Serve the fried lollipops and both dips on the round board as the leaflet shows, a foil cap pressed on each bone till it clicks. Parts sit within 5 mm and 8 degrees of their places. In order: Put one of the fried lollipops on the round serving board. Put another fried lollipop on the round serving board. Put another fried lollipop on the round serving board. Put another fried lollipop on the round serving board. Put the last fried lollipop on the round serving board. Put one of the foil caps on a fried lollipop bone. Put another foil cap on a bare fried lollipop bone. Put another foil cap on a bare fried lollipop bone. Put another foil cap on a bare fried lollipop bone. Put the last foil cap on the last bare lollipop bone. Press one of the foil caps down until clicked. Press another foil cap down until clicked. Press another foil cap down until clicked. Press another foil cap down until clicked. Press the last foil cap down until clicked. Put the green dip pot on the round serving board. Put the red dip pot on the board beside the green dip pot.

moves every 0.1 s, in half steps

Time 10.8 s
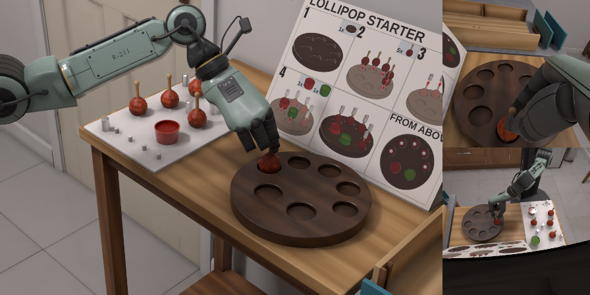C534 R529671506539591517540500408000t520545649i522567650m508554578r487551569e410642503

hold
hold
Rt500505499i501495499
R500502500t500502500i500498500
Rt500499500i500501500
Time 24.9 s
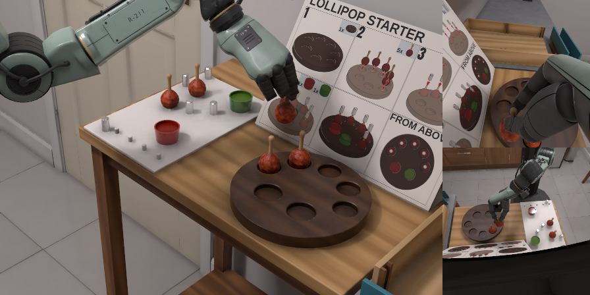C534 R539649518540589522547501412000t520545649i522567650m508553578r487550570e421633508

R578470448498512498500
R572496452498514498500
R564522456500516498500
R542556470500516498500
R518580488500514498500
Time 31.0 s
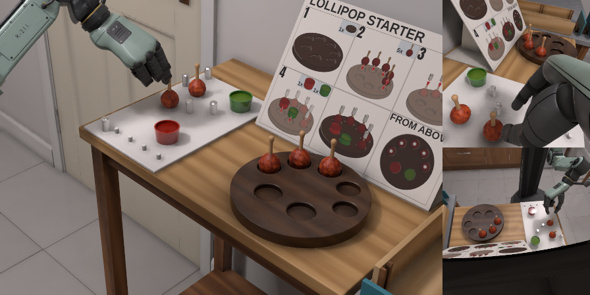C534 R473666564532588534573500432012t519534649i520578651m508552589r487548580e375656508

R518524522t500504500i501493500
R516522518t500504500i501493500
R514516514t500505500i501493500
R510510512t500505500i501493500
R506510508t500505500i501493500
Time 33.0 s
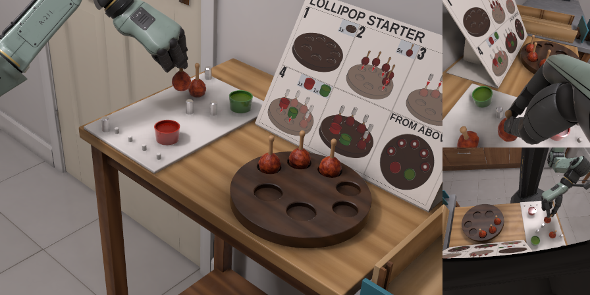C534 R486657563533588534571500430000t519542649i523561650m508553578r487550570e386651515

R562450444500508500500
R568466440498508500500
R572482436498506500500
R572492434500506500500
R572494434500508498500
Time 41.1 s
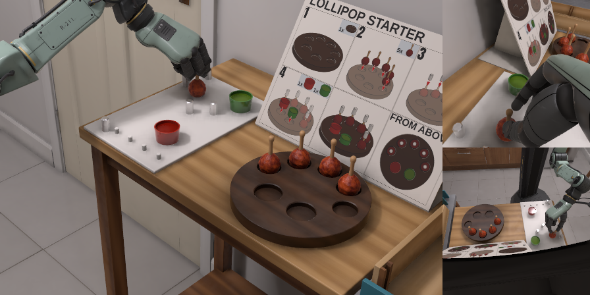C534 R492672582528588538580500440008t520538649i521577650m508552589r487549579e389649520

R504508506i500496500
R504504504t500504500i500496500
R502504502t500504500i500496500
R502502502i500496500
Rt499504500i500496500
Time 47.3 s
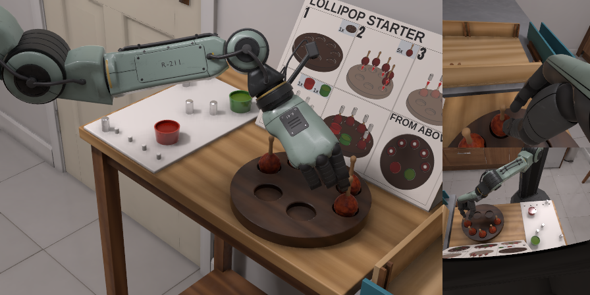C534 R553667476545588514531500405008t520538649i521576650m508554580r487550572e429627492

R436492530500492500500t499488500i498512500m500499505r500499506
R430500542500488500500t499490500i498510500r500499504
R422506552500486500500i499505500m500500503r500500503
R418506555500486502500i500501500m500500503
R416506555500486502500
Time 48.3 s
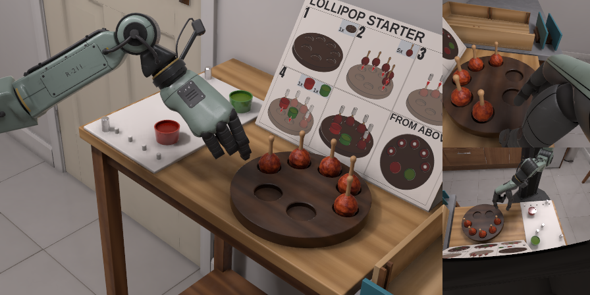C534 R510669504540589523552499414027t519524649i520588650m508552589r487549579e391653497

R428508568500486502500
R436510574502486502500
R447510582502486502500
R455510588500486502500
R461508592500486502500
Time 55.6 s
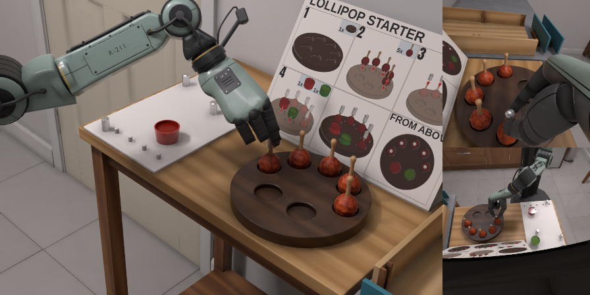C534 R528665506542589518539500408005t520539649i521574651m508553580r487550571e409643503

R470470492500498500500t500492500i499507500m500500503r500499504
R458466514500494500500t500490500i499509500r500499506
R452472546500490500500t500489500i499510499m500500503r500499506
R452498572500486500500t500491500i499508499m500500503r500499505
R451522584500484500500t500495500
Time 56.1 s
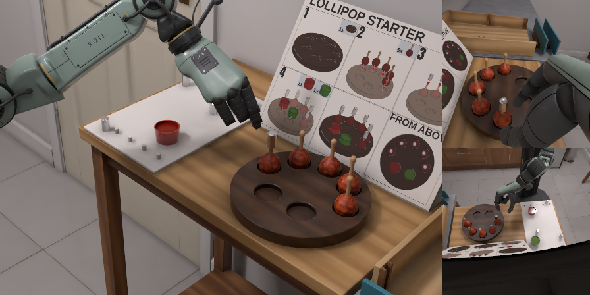C534 R517659515541589521545500411024t519526649i520586650m508553584r487549578e402647504

R451532588500484500500m499500506
R451532588502484500500r500500501
R449532588502484500500m500500503
R449532588502484500500m500500501
R451532586502486500500
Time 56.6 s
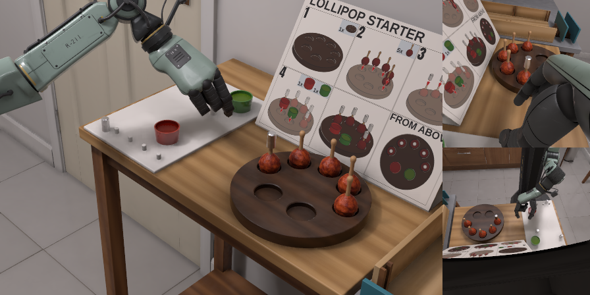C534 R503668540538588527558500419027t519524649i520589650m508552589r487549580e390651508

R455530582500486500500
R464524566500488500500
R474516548502490500500
R486508524
R496502506
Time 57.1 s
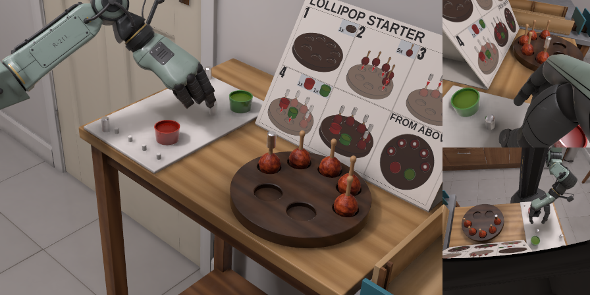C534 R495674556536588530565499424027t519524649i520589650m508552589r487549580e385652511

hold
hold
R508508506t500504500i500497500
R516518514t500506500i500496500
R520524518i500496500
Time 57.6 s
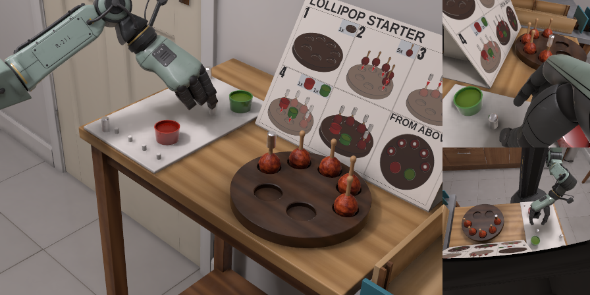C534 R496676557536588531566500425023t520527649i520587650m508552589r487549580e386652512

R520524520t500505500i500496500
R518520516t500505500i500496500
R514516514t500505500i500495500
R512512510t500505500i501495500
R508508508t500504500i501495500
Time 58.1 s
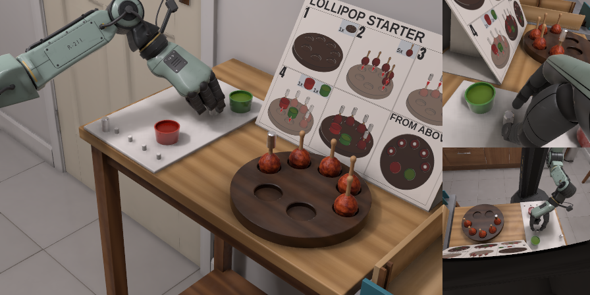C534 R501681562536588531566500425013t520535649i520581650m508552589r487549580e390650515

R506506504t500504500i501495500
R504504502t500505500i500496500
R502502502t500505500i500496500
Rt500505500i500496500
Rt499505500i500495500
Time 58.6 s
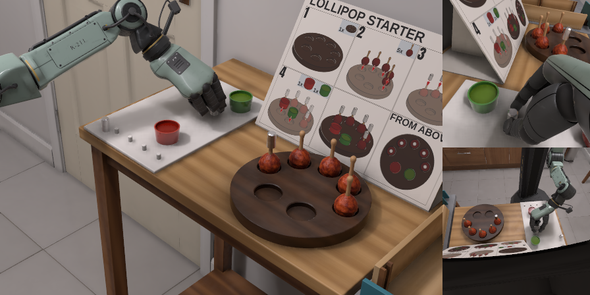C534 R502682563536588531566500425004t520541649i521575650m508552589r487549580e391649515

R500500500t500502499i500498499
Rt500505498i500495498m500500497r500500498
Rm500500496r500500496
R502498500t501507498i501495499
R506484494m500500496r500500496
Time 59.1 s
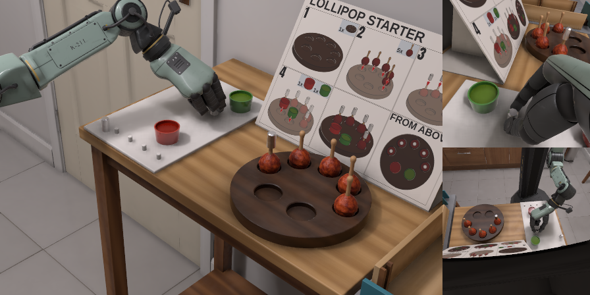C534 R502682563536588531566500425002t520542649i521574650m508553586r487549576e391649515

R512468484m500500496r500500497
R528462464500504502500m500500496r500500497
R546464444500508502500
R556466434500508500500t500505499m500500498r500501498
R558466432500508500500
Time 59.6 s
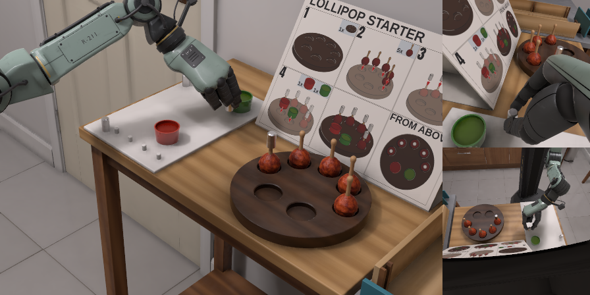C534 R512673551536588529562500422002t520543649i521574650m508553581r487549572e397647514

R556464432500508500500
R556464432498508500500
R556466430498508498500
R558466430500508498500
R558466432500508500500
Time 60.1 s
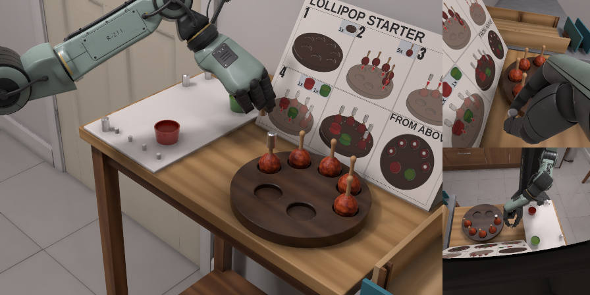C534 R528663531539588527556500417002t520542649i521574650m508553581r487550571e409641510

R556466432500508500500
R554468432500508500500
R552474438500508498500
R540494452498508498500
R526512468498506500500
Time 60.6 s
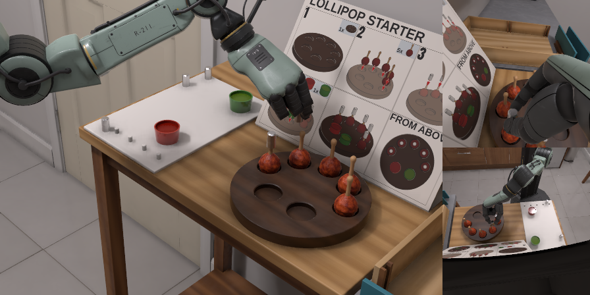C534 R542657514540588524550500413002t520542649i521574650m508553581r487550571e421634505

R512512484
hold
hold
hold
hold
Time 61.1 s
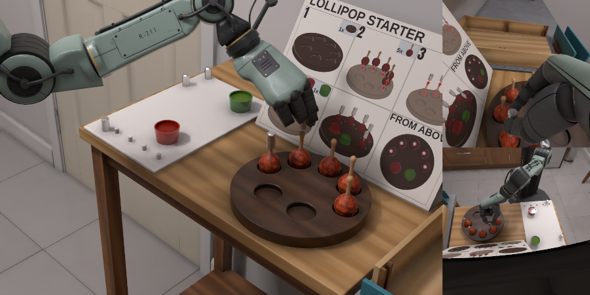C534 R544658511540589523549500413002t520542649i521574650m508553581r487550571e422633504

hold
R498506502
R496510500
R496514500
R498518500
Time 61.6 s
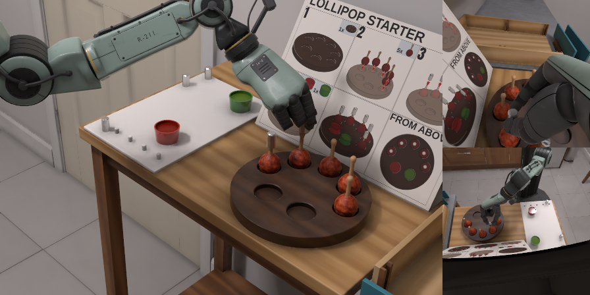C534 R543661512541589523549500413002t520542649i521574650m508553581r487550571e421634504

R500522500
R500520500
R500516500
R498510500
R498506500
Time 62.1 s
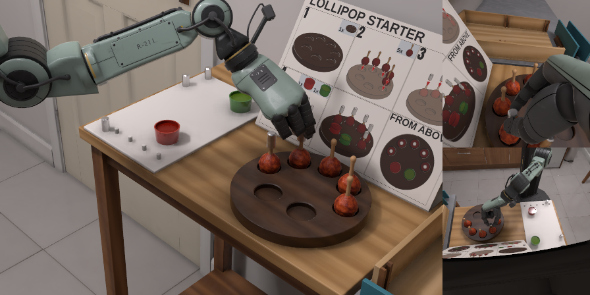C534 R543665512540589523549500413002t520542649i521574650m508553581r487550571e420635504

R500502500
hold
hold
Rt501503499i500497499
R500500500t499500500i500499500
R500502500t500499500i500501500
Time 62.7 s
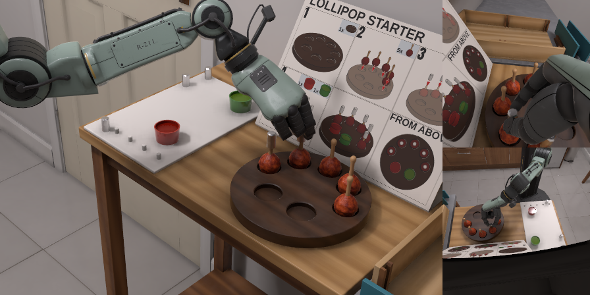C534 R543666512540589523549500413003t520541649i521574650m508553581r487550571e420635504

hold
Rt500499500i500501500
R498496498t500499500i500502500
R486486492t500494500i499505500m500500501
R472474490t500490500i499508500m500499504r500499504
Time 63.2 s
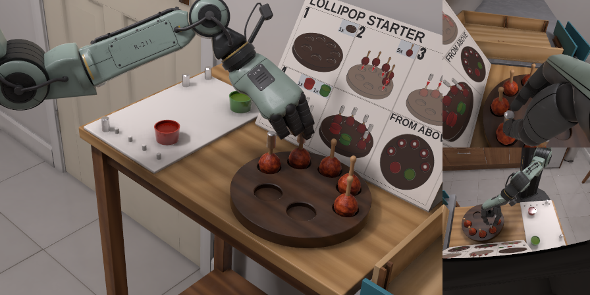C534 R541664510541589523549500413009t519538649i521578650m508553581r487550572e419636504

R460464506500496500500t500488500i498511500m500500506r500499506
R450462530500492500500t500488500i499511500m500500506r500499506
R446482554500490500500i499506500m500500503r500500504
R444508570500490500500i500502500m500500503
R442518576500488500500i500499500r500500502
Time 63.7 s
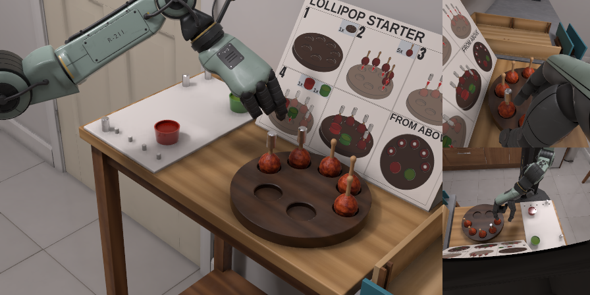C534 R527659523540588526556499417028t519524649i520589650m508552588r487549579e410642506

R442518578500488502500
R442518576500488502500
R442518576502488500500m500500501
R442518576502488500500
R444518576500486502500
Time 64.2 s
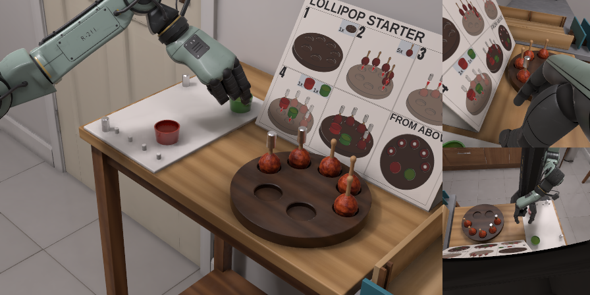C534 R511664545536588530565499424028t519524649i520589650m508552590r487548580e398647511

R442518576500486502500
R442518576500488500500
R442518574500488500500
R444516574502488502500
R442518576502488502500
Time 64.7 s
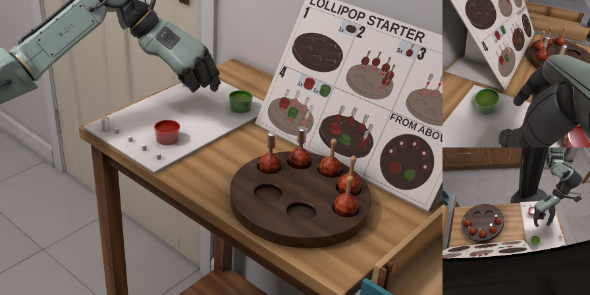C534 R495669566532588534573500432028t519524649i520589650m508552590r487548580e389650514

R444518576500488500500
R446516574500488500500
R448516568502488500500
R456514554502490502500
R470510538500494502500
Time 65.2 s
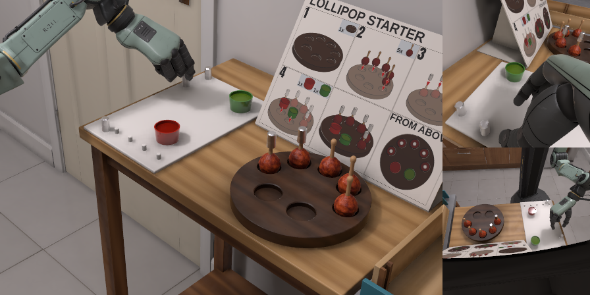C534 R481673585529588537579500439028t519524649i520589650m508552590r487548580e383651518

R486504520
R496500506
hold
hold
R506510508500498500500t500503500i500498500
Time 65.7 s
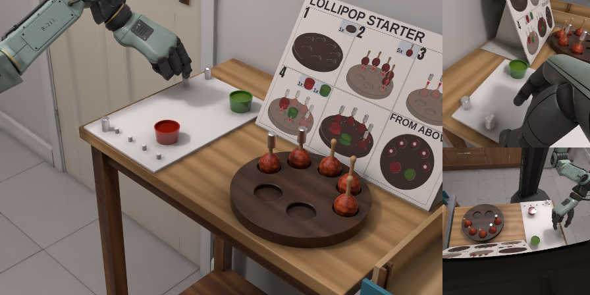C534 R480674587528588537580500440028t519524649i520589650m508552590r487548580e382651519

R512518516t500506500i500494500
R516522522t500506500
R518522524t500506500i500494500
R516522520t500505500i501494500
R512518516t500505500i501494500
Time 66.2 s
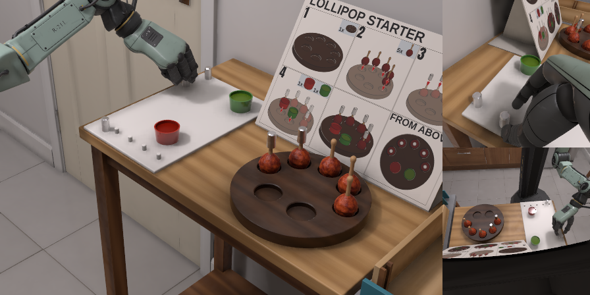C534 R484680592528589537580500440015t520532649i520580650m508552590r487548580e385649523

R508512512t500505500i501494500
R506508508t500505500i500494500
R504506506t500505500i500494500
R502504504t500506500i501494500
R502502504t500506500i501494500
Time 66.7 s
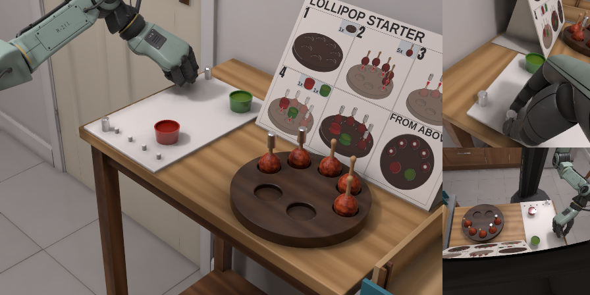C534 R486682594528589537580500440004t520539649i521572651m508552590r487548580e386648524

Rt500502499i501497499
Rt500505498i501494498m500500497r500500498
R500502500m500499496r500500496
Rt500507498i500494498
Rm500500496r500500496
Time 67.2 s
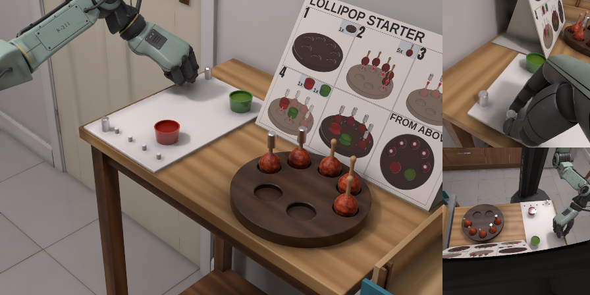C534 R486682594528588537580500440002t520540649i521571650m508551586r487548576e387648525

R500496500
R502480496m500500496r500500497
R510462490502502500500
R528460466500508500500m500501497r500501498
R546464442500512500500
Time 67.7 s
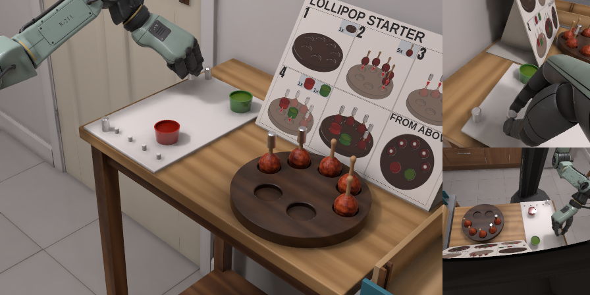C534 R490675589530588536578500437003t520540649i521571650m508552581r487549572e388647524

R558474430500512500500
R562480424500512500500
R562482424500512500500
R560482424500512500500
R560480424500514500500
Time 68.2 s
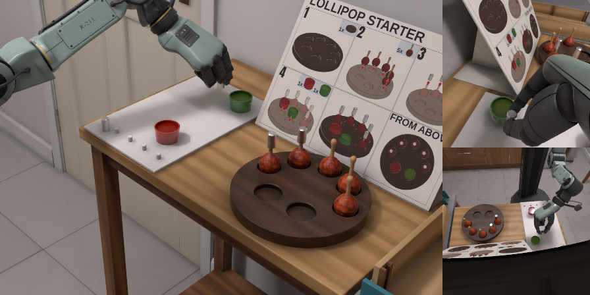C534 R507669567533588534570501429003t520540649i521571650m508553580r487549572e396645520

R562482424498514500500
R562482424498514500500
R562482424500514498500
R560482424500512498500
R560480424498512500500
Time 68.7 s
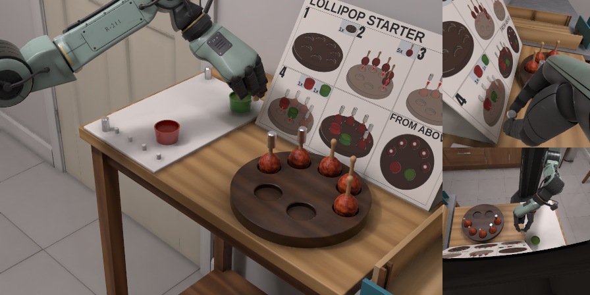C534 R525664546537588529561501421003t520540649i521571650m508553580r487549572e407641515

R562480424498514500500
R562482426500514498500
R560482426500514498500
R560480424500514500500
R562480424500512500500
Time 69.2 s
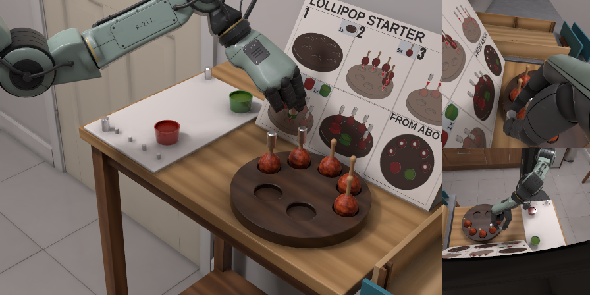C534 R542659524540588524550501413003t520540649i521571650m508553580r487549572e420633510

R562482424500512498500
R560484426498514498500
R556488430498512500500t502506499r500501499
R542502448500510500500
R526516466500508498500
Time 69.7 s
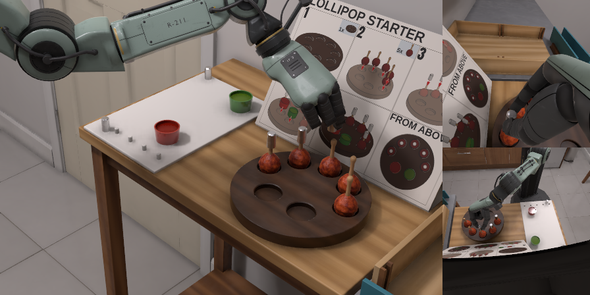C534 R557657506542588520541501409003t521540649i521571650m508553580r487550571e433622505

R512514484
hold
hold
R498500500
R500502500
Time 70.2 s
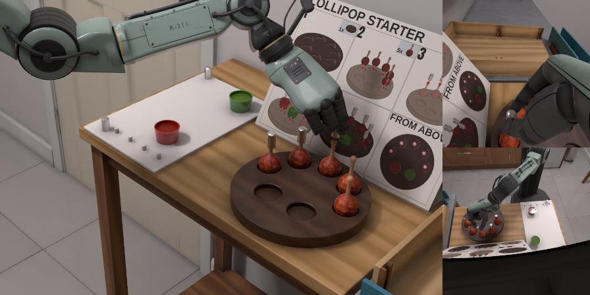C534 R558659504543588519540500408003t521540649i521571650m508553580r487550571e434621504

R498506500t499506498
R496510500
R496514500
R498516500
R500520500
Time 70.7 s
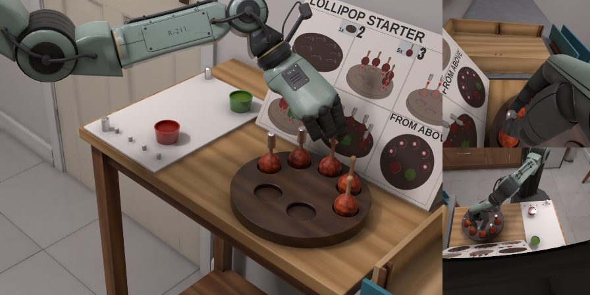C534 R557662504543588519540500408003t520540649i521571650m508553580r487550571e433622504

R500520500
R500516500500502500500
R500512500
hold
hold
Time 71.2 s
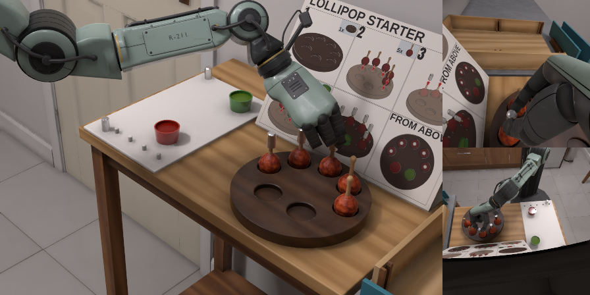C534 R558666504543588519539500408003t520540649i521571650m508553580r487550571e433622504

hold
hold
R500500500t500503499i500497499
R500502500t500501500i500499500
R500502500t500499500i500501500
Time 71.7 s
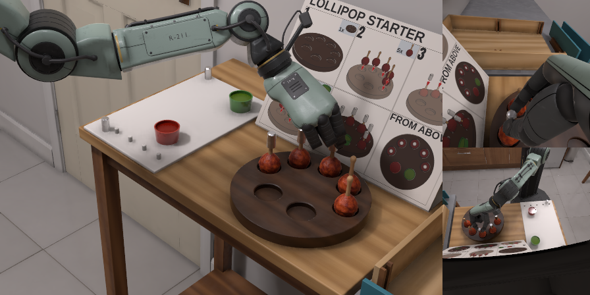C534 R558666504543588519539500408004t520539649i521571650m508553580r487550571e433622504

R498502500
Rt500499500i500501500
R498496500t500499500i500501500
R486484494t500495500i499506500m500500501
R472470488t500492500i499509500m500500503r500499504
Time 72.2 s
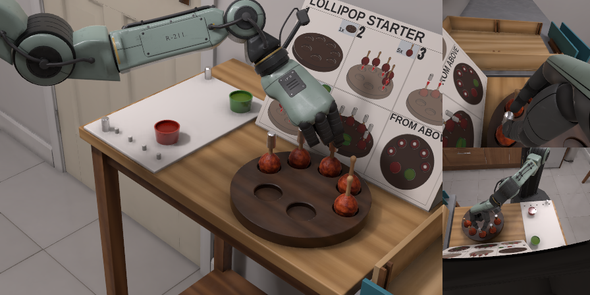C534 R555664503543588518539500408010t520536649i521575650m508553581r487550571e431623504

R462450490500498502500t500490500i499511500r500499506
R456436500500496502500t500489500i499511500m500500503r500499506
R436464514500494500500t500493500m500500503r500499505
R414502525500494502500
R406518529498496502500m500500503
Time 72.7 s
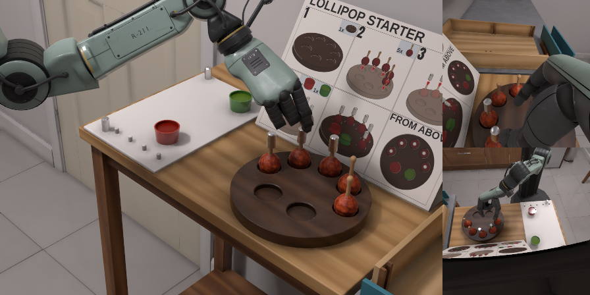C534 R537655506542588520543500410027t520524649i520588650m508553586r487548579e420635503

R406516529498496502500m500500503
R404518531500494502500
R404518529500494502500m499500502
R406520529500494502500
R404520529
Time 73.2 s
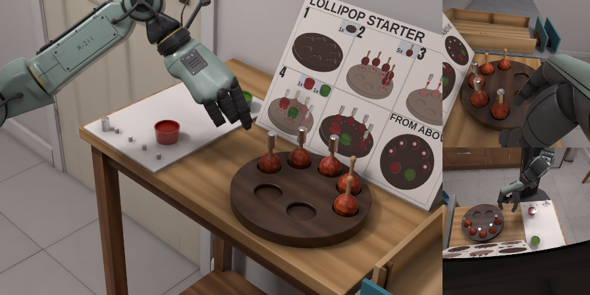C534 R511660515541589521547499412028t520524649i520588650m508553589r487548579e399649503

R404518529500496502500m500500501
R406518529500494502500
R406518529500494504500
R404518531500494504500
R404520531500494502500
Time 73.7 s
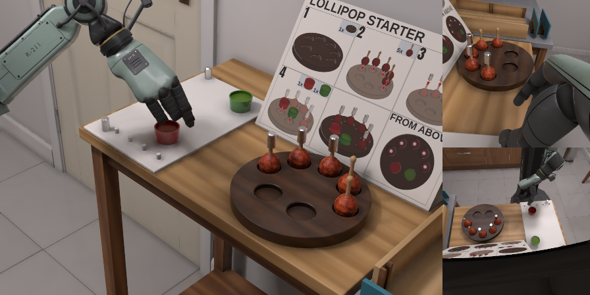C534 R484665524539589523551500414028t520524649i520589650m508553590r487548579e378656500

R406520529500496502500
R404518529500496502500
R404518529500494502500
R406520529500494502500
R406518529500494504500
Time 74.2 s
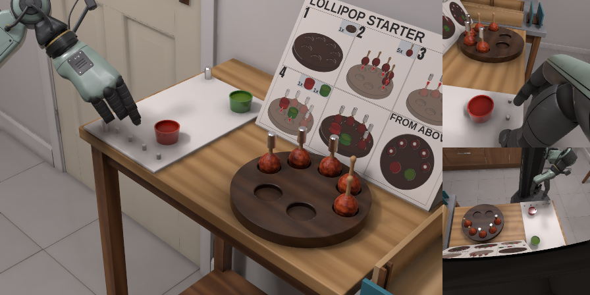C534 R457670532538589524554499416028t520524649i520589650m508553590r487548579e359659492

R406518529500494504500
R412518527
R430514522500496502500
R450512516
R474506510
